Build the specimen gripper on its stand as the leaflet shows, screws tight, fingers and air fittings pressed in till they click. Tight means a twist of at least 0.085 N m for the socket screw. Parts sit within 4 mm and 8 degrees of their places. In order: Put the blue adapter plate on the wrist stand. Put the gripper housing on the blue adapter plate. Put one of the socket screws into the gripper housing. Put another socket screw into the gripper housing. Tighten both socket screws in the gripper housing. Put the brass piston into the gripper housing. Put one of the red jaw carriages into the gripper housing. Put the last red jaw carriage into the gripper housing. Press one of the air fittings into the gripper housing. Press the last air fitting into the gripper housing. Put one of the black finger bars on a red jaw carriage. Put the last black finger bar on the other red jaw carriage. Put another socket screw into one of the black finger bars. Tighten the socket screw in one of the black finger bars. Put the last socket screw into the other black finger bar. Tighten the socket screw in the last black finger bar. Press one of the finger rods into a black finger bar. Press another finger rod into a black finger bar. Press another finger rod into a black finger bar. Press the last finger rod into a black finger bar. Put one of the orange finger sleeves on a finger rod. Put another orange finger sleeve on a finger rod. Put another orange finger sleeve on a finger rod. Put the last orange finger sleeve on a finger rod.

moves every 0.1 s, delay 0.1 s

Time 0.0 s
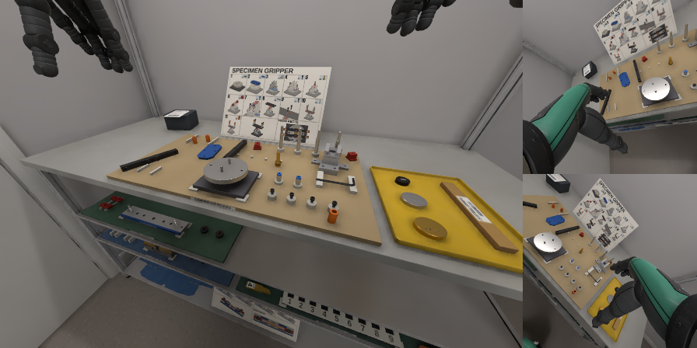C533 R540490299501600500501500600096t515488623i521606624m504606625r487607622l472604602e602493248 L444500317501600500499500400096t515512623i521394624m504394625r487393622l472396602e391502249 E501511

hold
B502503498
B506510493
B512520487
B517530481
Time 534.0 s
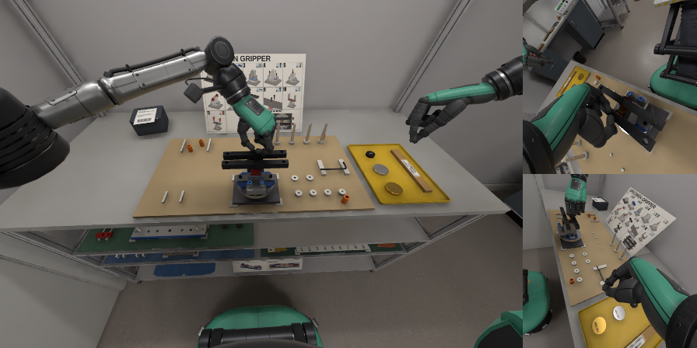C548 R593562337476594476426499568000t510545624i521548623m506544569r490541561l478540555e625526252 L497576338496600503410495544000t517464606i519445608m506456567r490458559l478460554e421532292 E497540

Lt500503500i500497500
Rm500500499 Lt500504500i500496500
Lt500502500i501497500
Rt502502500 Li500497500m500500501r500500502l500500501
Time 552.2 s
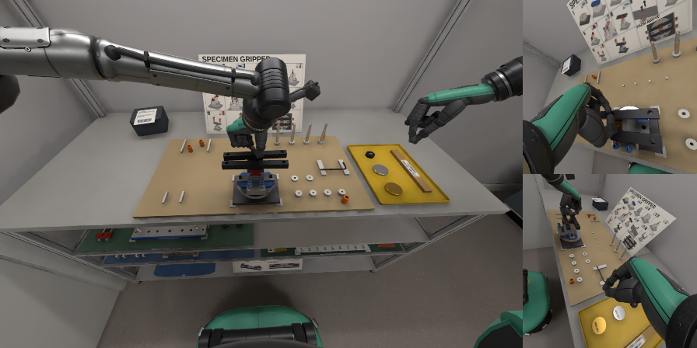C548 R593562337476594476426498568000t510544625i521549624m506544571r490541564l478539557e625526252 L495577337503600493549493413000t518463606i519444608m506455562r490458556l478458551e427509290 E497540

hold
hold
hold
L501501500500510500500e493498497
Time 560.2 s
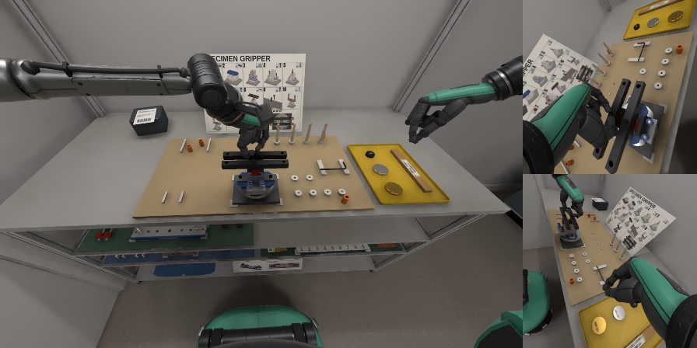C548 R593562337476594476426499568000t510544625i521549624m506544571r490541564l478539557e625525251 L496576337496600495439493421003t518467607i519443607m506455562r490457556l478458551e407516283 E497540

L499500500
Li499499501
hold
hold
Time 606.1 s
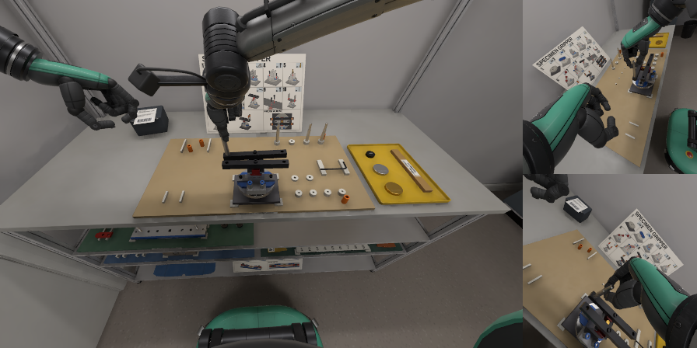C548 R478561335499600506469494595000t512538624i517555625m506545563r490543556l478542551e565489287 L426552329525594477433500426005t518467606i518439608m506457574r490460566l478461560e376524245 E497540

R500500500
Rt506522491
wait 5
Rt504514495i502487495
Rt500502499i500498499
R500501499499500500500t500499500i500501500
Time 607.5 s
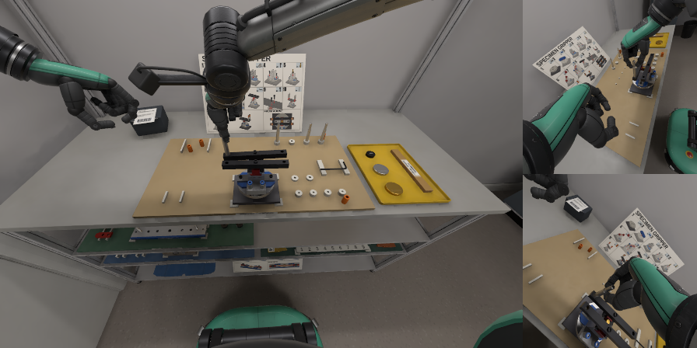C548 R478561335499600505469495595001t511535624i517557626m506545563r490543556l478542551e565489287 L426552329525594477433500426005t518467606i518439608m506457574r490460566l478461560e376524245 E497540

Rt503494500i498506499m500498504r500499504l500499503
Rt503497500i499504500m500499507r500497505l501497504
Rm500500504r500499506l501499505
Rm500500503
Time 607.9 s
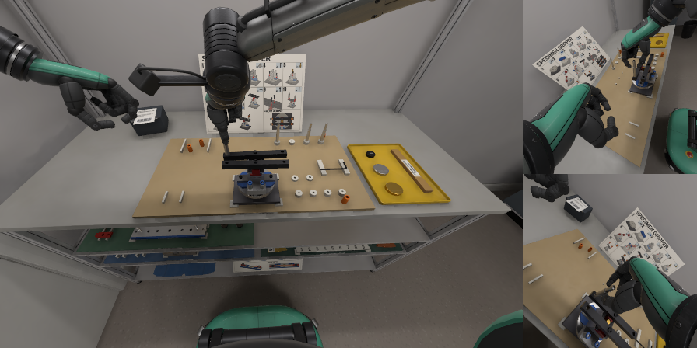C548 R478561335499600505469495595008t514530624i515564625m506543569r490540561l478539555e565489287 L426552329525594477433500426005t518467606i518439608m506457574r490460566l478461560e376524245 E497540

Ri500499500m500500502r500500504l501500503
Rm500500502r500500502l500500502
Rm500500502r500500502l500500502
Rm500500502r500500501
R500496500m500500502
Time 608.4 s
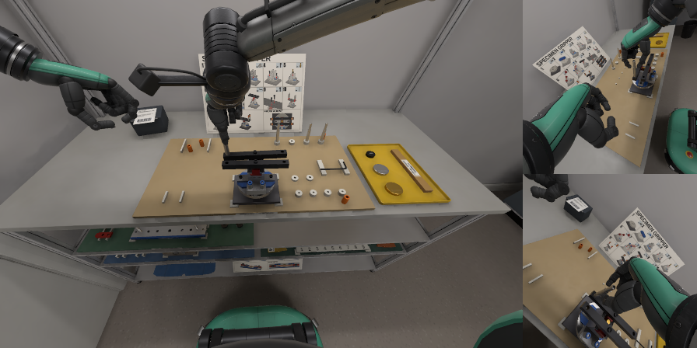C548 R478561335499600505469495595008t515530624i516563625m507543572r490541566l478539559e565489287 L426552329525594477433500426005t518467606i518439608m506457574r490460566l478461560e376524245 E497540

R500487499m500500502
R501477500t500499500
R502471503t501505499i501494498m500501500r500500499l501500499
R508474511t500499500i499500500m500501501r500499500l501500500
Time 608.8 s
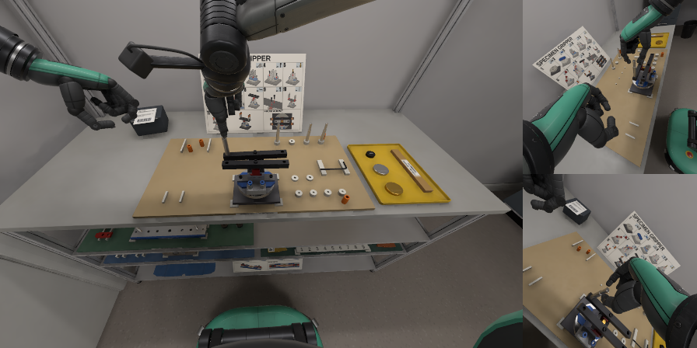C548 R479554335499600505469495595008t515530624i516563625m507543574r490540566l478539559e566488286 L426552329526594477433500426005t518467606i518439608m506457574r490460566l478461560e376524245 E497540

R518486526t501506499i501494499m500500499r500500499l500500499e511503500
R527496538499500500500t501512497i501489497m500500497r500500497l500500498e513509504
R530500543498500500500t502517495i503484494e513513506
R531500544t499495502i499507502m500500502r500500502l500500501
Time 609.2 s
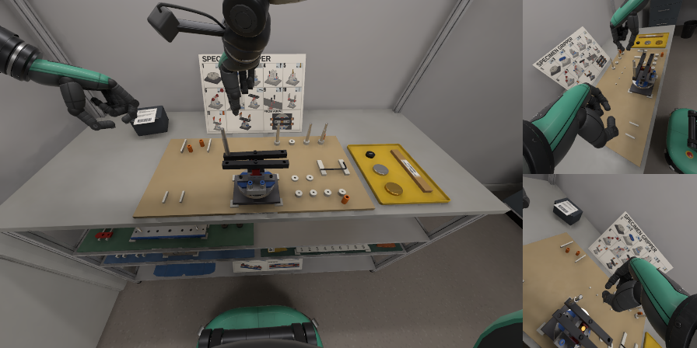C548 R487549348499600504469496595000t516539622i517553623m507544572r490540564l479539558e571489286 L426552329526594477433500426005t518467606i518439608m506457574r490460566l478461560e376524245 E497540

R531499543499500499500t499491503m500500502r500500502
R530501542m500500502r500500502
R529506541499500500500r500500501
R527515539e500518510
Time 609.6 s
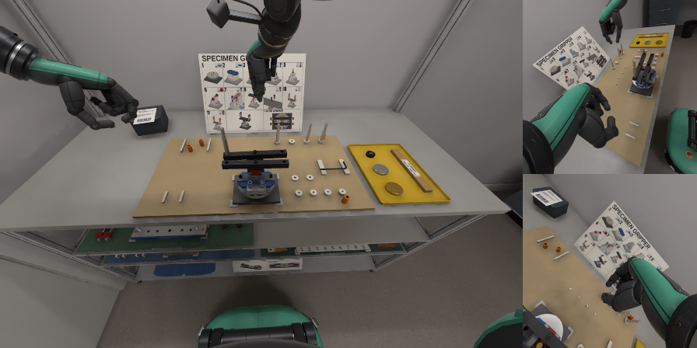C548 R500549366500600502469498595005t515532624i516562626m507544574r490540566l478539559e575496289 L426552329525594477433500426005t518467606i518439608m506457574r490460566l478461560e376524245 E497540

R524526535e499519510
R520535529500501500500e499522510
R518541525e498523510
R516543523500500500500e497524510
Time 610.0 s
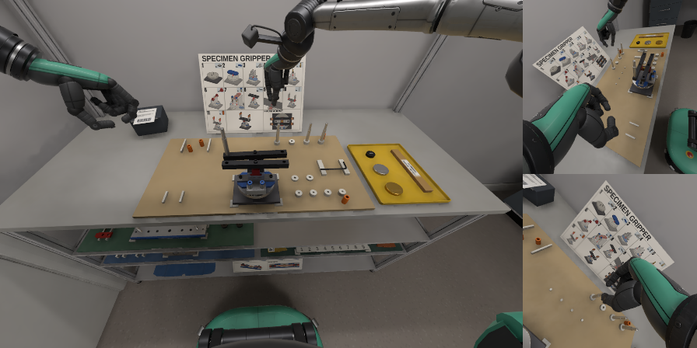C548 R509561381500600500469500595006t515532625i516562626m507544574r490540566l478539559e574505294 L426552329525594477433500426005t518467606i518439608m506457574r490460566l478461560e376524245 E497540

R515542522e495525509
R513537519
R508529512
R504519505
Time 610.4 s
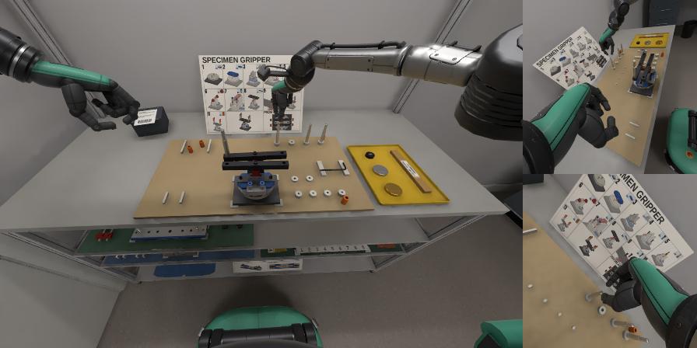C548 R516579390500600500469500595006t515532625i516562626m507544574r490540566l478539559e572517298 L426552329525594477433500426005t518467606i518439608m506457574r490460566l478461560e376525245 E497540

R501508502
hold
hold
hold
hold
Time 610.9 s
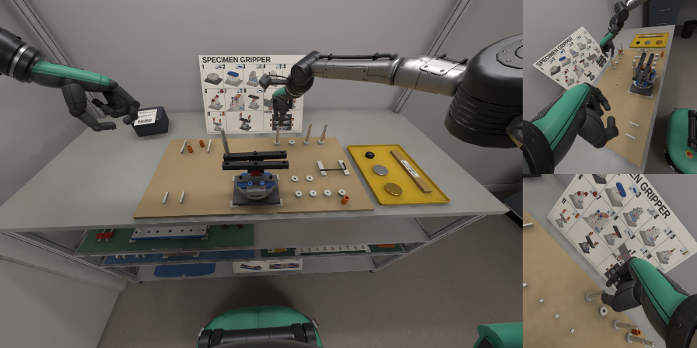C548 R516582391499600500469499595006t515532625i516562626m507544574r490540566l478539559e571520299 L426552329525594477433500426005t518467606i518439608m506457574r490460566l478461560e376525245 E497540

R501510499
R501519499
R501522499
R500518500
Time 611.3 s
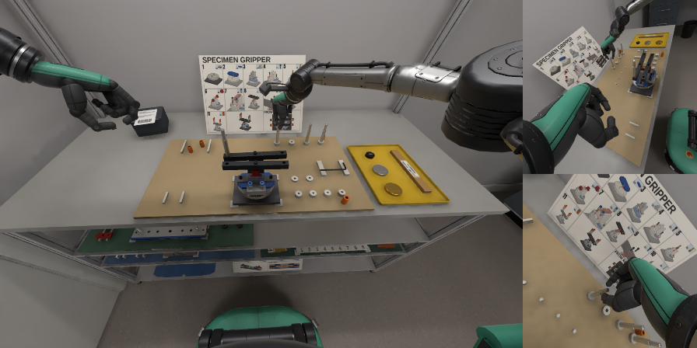C548 R516587391499600500469499595006t515532625i516562626m507544574r490540566l478539559e572522299 L426552329525594477433500426005t518467606i518439608m506457574r490460566l478461560e376525245 E497540

R500510500500500499500
R500503499
hold
Rt500504500i500497500
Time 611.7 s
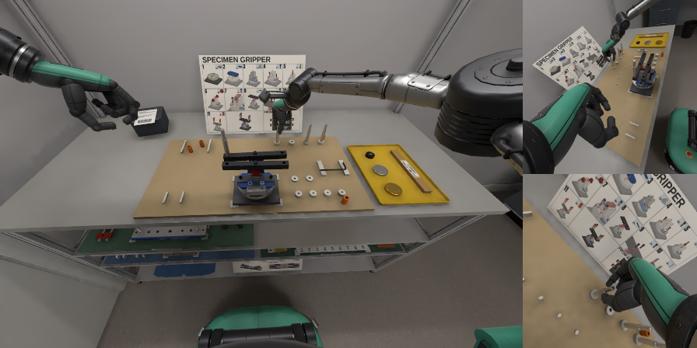C548 R516591391500600500469500595006t515532625i516562626m507544574r490540566l478539559e571524300 L426552329525594477433500426005t518467606i518439608m506457574r490460566l478461560e376525245 E497540

Rt500506500i500494500
Rt500506500
Rt500505500i501494500
Rt500502499i500497499
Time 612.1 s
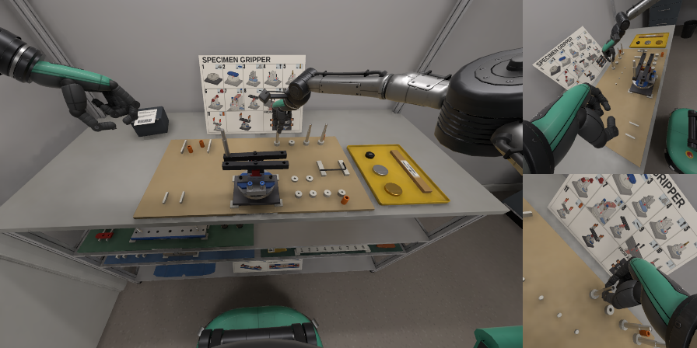C548 R516591391500600500469500595000t515536625i516558626m507544574r490540566l478539559e571524300 L426552329525594477433500426005t518467606i518439608m506457574r490460566l478461560e376525245 E497540

Rt500506497i501493497m500500499r500500499l501500499
Rt501511496i502489496m500500497r500500497l501500497
Rt501512496i502489496
Rm500500497r500500497
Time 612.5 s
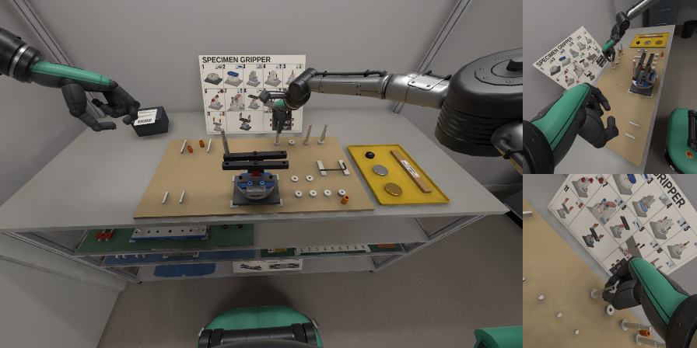C548 R516591391500600500469500595000t515537624i516556626m507544572r490540564l479539557e571524300 L426552329525594477433500426005t518467606i518439608m506457574r490460566l478461560e376525245 E497540

R500494500i502489496m500500497r500500497l500500498
R500489500t502511496m500500497r500500497l500500498
R500486500m500500497r500500497l500501498e500491499
R500487499
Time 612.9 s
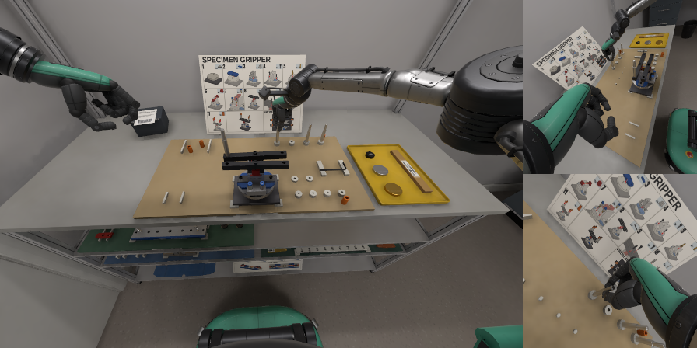C548 R516588391500600500469500595000t515537624i516556626m507544568r490540561l479539555e571523299 L426552329525594477433500426005t518467606i518439608m506457574r490460566l478461560e376525245 E497540

R500491500m500500497r500501497l500501498
R500496500
Rm500500497l500501498
Rm500501498r499501498
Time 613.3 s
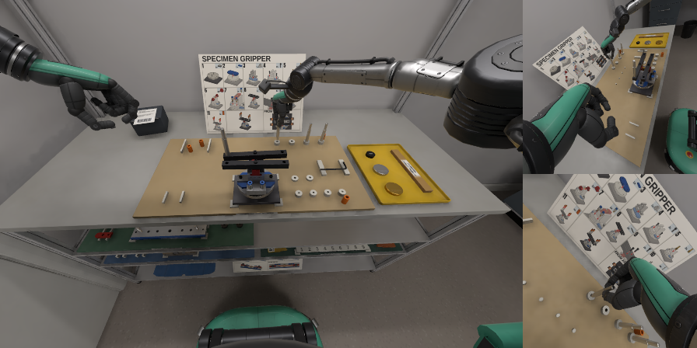C548 R516585390500600500469500595000t515537624i516556626m507544565r490541558l479541553e571520299 L426552329525594477433500426005t518467606i518439608m506457574r490460566l478461560e376524245 E497540

R500498499
R498490496
R496480493m500500499r500502499l500500499
R493467488500499500500
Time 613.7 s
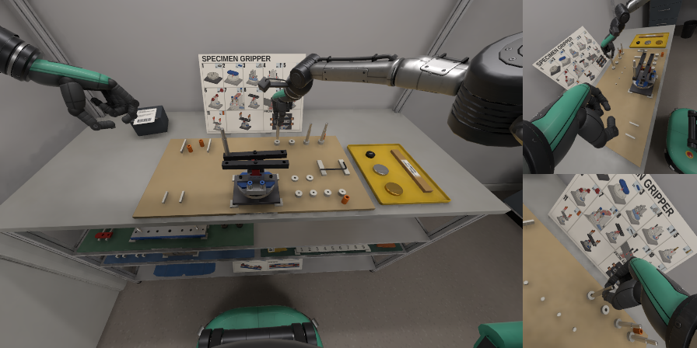C548 R516582389500600500469500595000t515537624i516556626m507545563r490541556l478541551e572519299 L426552329525594477433500426005t518467606i518439608m506457574r490460566l478461560e376524245 E497540

R491458484500498500500e508475492
R489453482501497500500e507475491
R489453481e505475490
R489452481500498500500
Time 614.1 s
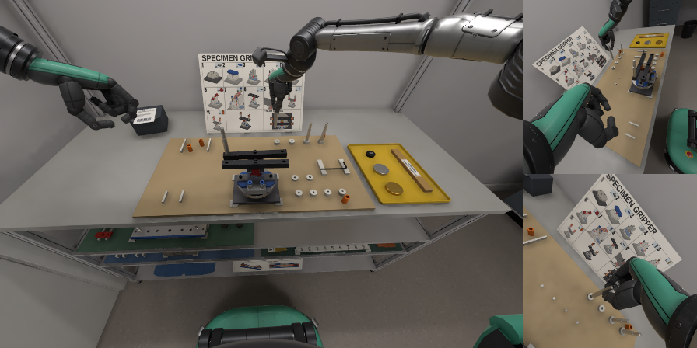C548 R512565382500600502466498594000t515537624i516556626m507545563r490543556l478541551e575510295 L426552329526594477433500426005t518467606i518439608m506457574r490460566l478461560e376525245 E497540

R489452481500497500500
R489453480
R488455478500498500500e500480490
R483463471500496500500e501479488
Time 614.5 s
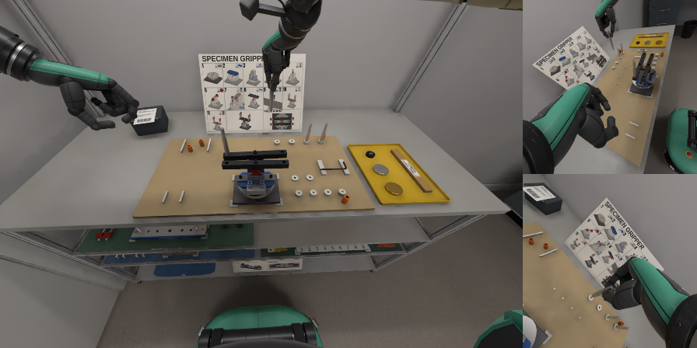C548 R507545374500600502464498593000t515537624i516556626m507545563r490543556l478541551e576501291 L426552329525594477433500426005t518467606i518439608m506457574r490460566l478461560e376524245 E497540

R478474464500495500500
R476486458501495501500
R475495456501495501500
R474499455500495500500e501487490
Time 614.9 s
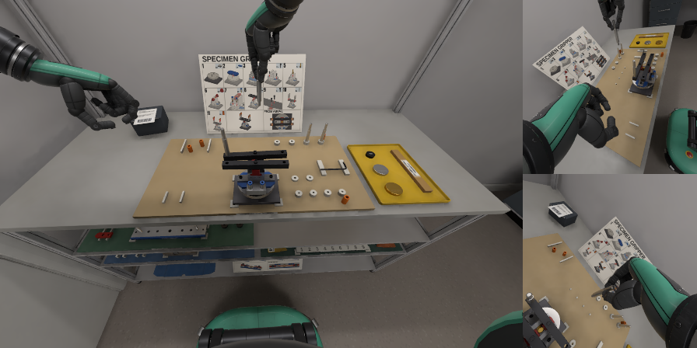C548 R498536358500600504457496590000t515537624i516556626m507545563r490543556l478541551e578494286 L426552329526594477433500426005t518467606i518439608m506457574r490460566l478461560e376524245 E497540

R474500455500494500500e498487491
R473500455501494500500e497488492
R474501456501495500500e496489493
R476507458501495501500t503511497e494491495
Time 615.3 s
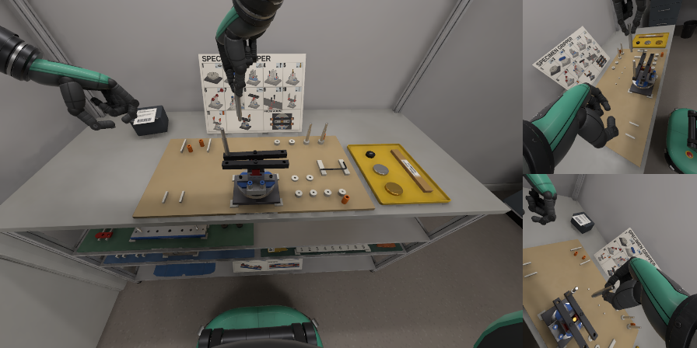C548 R486536338500600506450495586000t515537624i516556626m507545563r490543556l478541551e578488282 L426552329526594477433500426005t518467606i518439608m506457574r490460566l478461560e376525245 E497540

R479517464500495501500e493495498
R487530479e494501503
R496540493e495507507
R500536500
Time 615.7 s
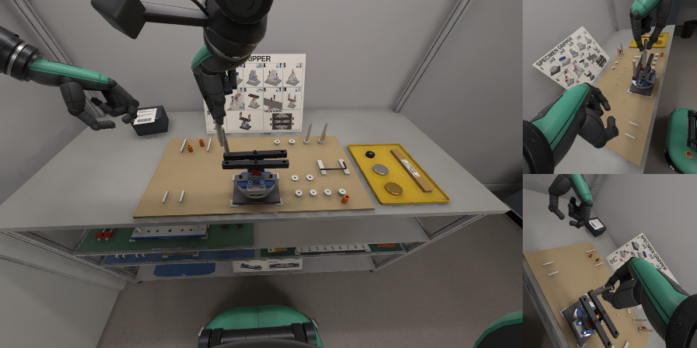C548 R479546326499600506446494584000t516537624i517556626m507545563r490543556l478541551e576486282 L426552329526594477433500426005t518467606i518439608m506457574r490460566l478461560e376524245 E497540

R501525500
R500512499
hold
R500499500
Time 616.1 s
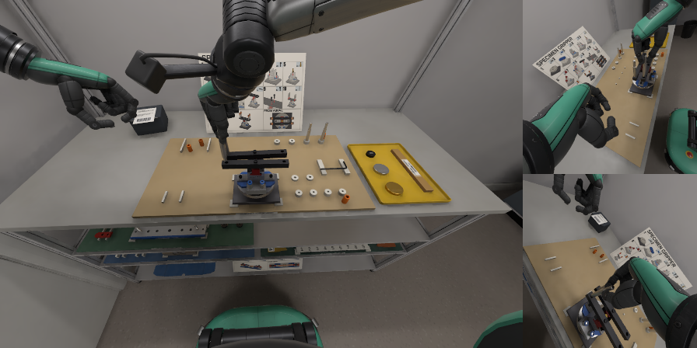C548 R479555326498600506446494584000t516537624i517556626m507545563r490543556l478541551e574488284 L426551329525594477433500426005t518467606i518439608m506457574r490460566l478461560e376524245 E497540

hold
hold
hold
hold
R501499500
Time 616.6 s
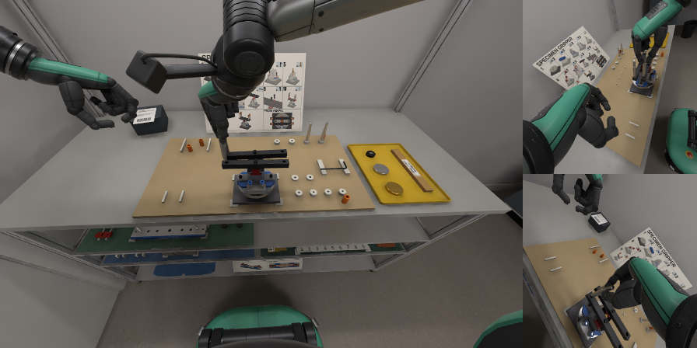C548 R479555326498600506446494584000t516537624i517556626m507545563r490543556l478541551e575488284 L426552329525594477433500426005t518467606i518439608m506457574r490460566l478461560e376524245 E497540

hold
hold
hold
R500500500
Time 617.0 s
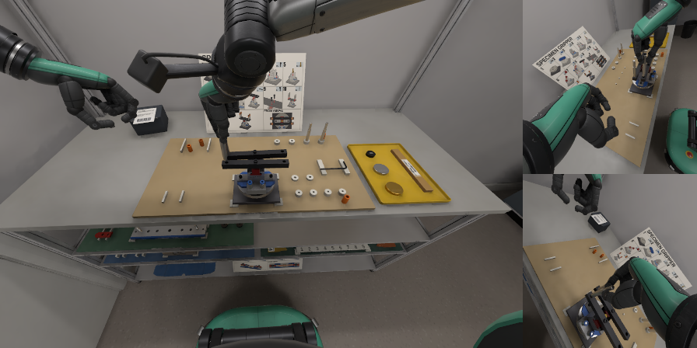C548 R479555326498600506446494584000t516537624i517556626m507545563r490543556l478541551e575488284 L426552329525594477433500426005t518467606i518439608m506457574r490460566l478461560e376524245 E497540

R501503500
R501505501
R501505501500500499500
R501505500
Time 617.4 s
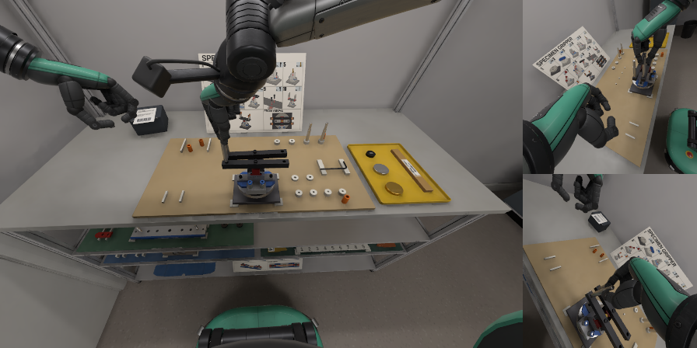C548 R480556327499600506446494584000t516537624i517556626m507545563r490543556l478541551e575489284 L426552329525594477433500426005t518467606i518439608m506457574r490460566l478461560e376524245 E497540

R500505499500500500500
R500506499
R501499500
hold
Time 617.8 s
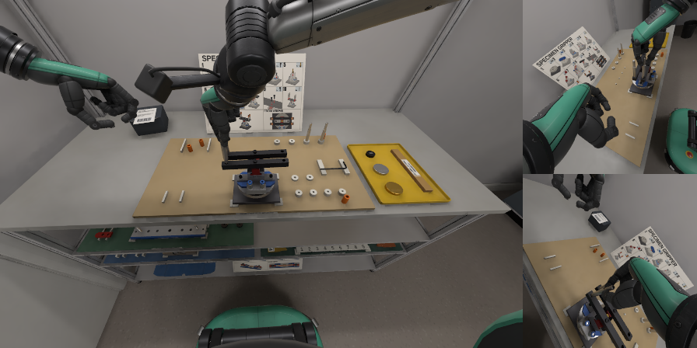C548 R480557327499600506446494584000t516537624i517556625m507545563r490543556l478541551e574489285 L426551329525594477433500426005t518467606i518439608m506457574r490460566l478461560e376524245 E497540

hold
hold
hold
hold
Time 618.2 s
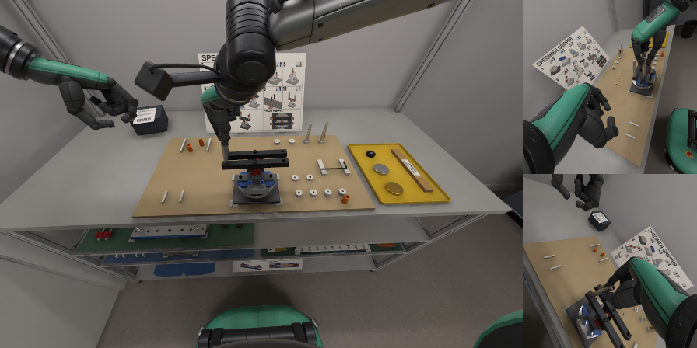C548 R480557327499600506446495584000t516537624i517556625m507545563r490543556l478541551e575489285 L426552329525594477433500426005t518467606i518439608m506457574r490460566l478461560e376524245 E497540

R500496499
R500492499
hold
R500497500
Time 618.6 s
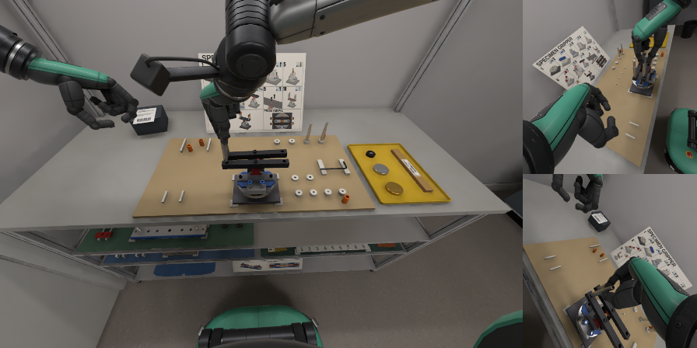C548 R480555326499600506446495584000t516537624i517556625m507545563r490543556l478541551e575489284 L426552329525594477433500426005t518467606i518439608m506457574r490460566l478461560e376524245 E497540

hold
hold
Rt500511496
R500502499
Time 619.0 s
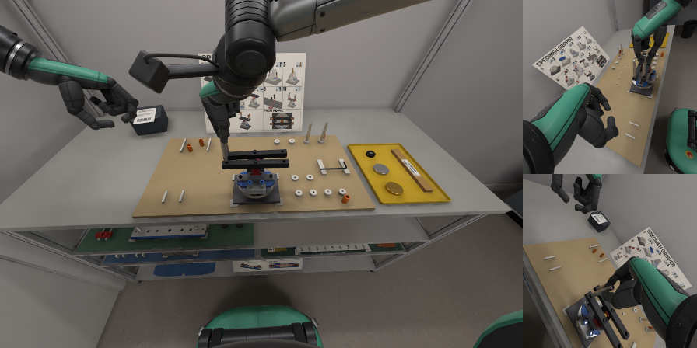C548 R480555326499600506446495584000t516537624i517556625m507545563r490543556l478541551e575489284 L426552329525594477433500426005t518467606i518439608m506457574r490460566l478461560e376524245 E497540

R500504499
R500505500
R500505500
R500505500
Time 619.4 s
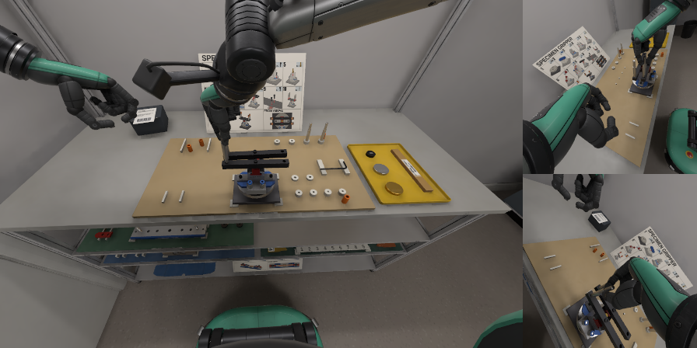C548 R480557326499600506446495584000t515537624i517556625m507545563r490543556l478541551e575489285 L426552329525594477433500426005t518467606i518439608m506457574r490460566l478461560e376524245 E497540

R500505500
R500505500
R500505499
R500505499
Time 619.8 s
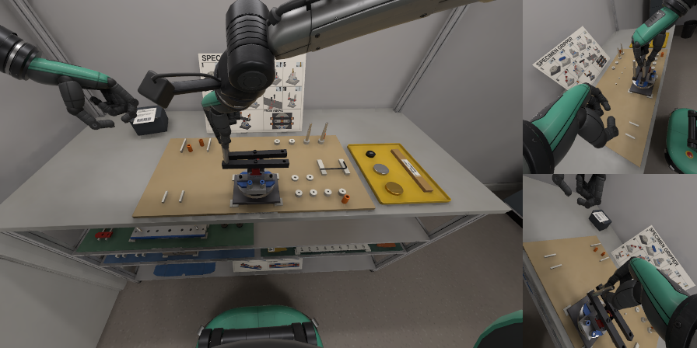C548 R480559326499600506446495584000t515537624i517556625m507545563r490543556l478541551e574490285 L426552329525594477433500426005t518467606i518439608m506457574r490460566l478461560e376524245 E497540

R500505500
R500504500
R500499500
R501499500
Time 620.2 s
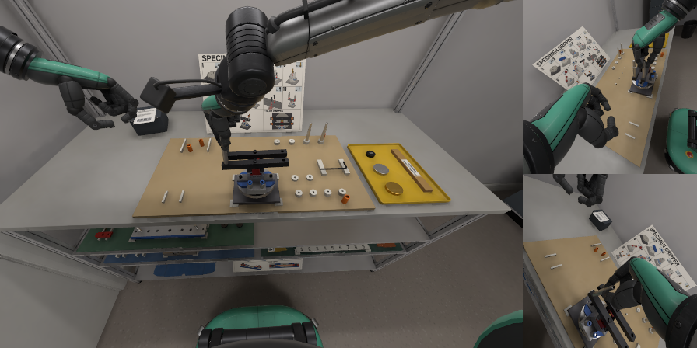C548 R479560326499600506446494584000t515538624i517556625m507545563r490543556l478541551e574491286 L426551329525594477433500426005t518467606i518439608m506457574r490460566l478461560e376524245 E497540

hold
Rt502511497
hold
hold
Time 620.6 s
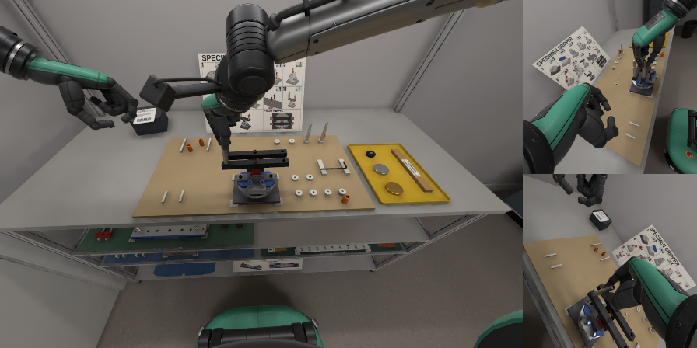C548 R480560326499600506446495584000t515537624i517556625m507545563r490543556l478541551e574491286 L426552329525594477433500426005t518467606i518439608m506457574r490460566l478461560e376524245 E497540

Rt502512496
Rt503518493i503482492m500500501r500500501l501500501
Rt503522491i503479490
R499501500i503478490
R498502499t503522491i502478490m500500499r500500499
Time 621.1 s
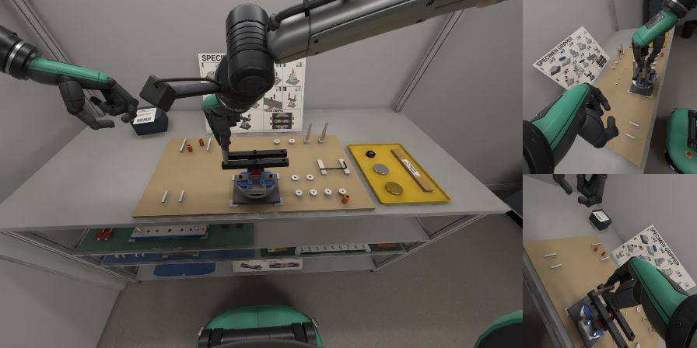C548 R480560326499600506446495584000t516538624i518556625m507545563r490543556l478541551e574491286 L426552329525594477433500426005t518467606i518439608m506457574r490460566l478461560e376524245 E497540

R497504499l500500499
R498505500
R499506500
R500508500
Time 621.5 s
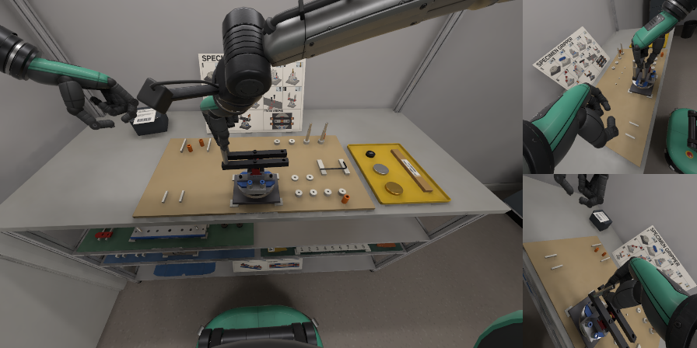C548 R479560326499600506446494584000t514538624i516556625m507545562r490543556l478542551e573491286 L426551329525594477433500426005t518467606i518439608m506457574r490460566l478461560e376524245 E497540

R501510500
R501512500
R501513501
R500500501t503521491
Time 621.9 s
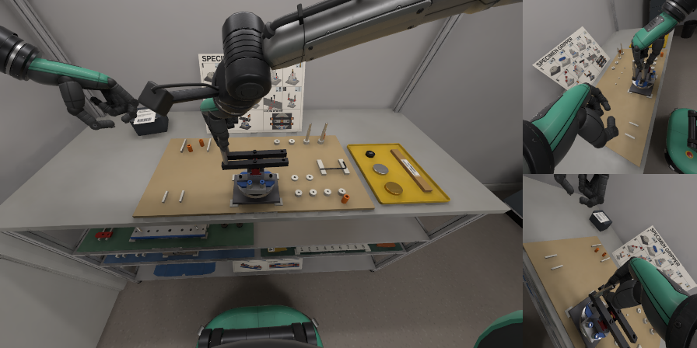C548 R478561327498600507446494584000t514539624i516556625m507545562r490543556l478541551e573491287 L426551329525594477433500426005t518467606i518439608m506457574r490460566l478461560e376524246 E497540

hold
R500501501500500500500
R500501500
hold
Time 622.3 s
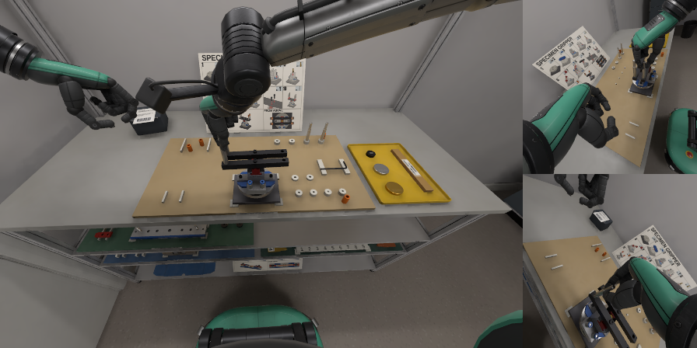C548 R479560326499600506446494584000t514538624i516555625m507545562r490543556l478541551e574491286 L426552329525594477433500426005t518467606i518439608m506457574r490460566l478461560e376524245 E497540

hold
R500500500
hold
hold
R500500500
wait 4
Rt503516494i503485494
Rt501505499i501495499
R500501500t500499500i500501500
Rt500499500i499501500
Rt500498499i499501499
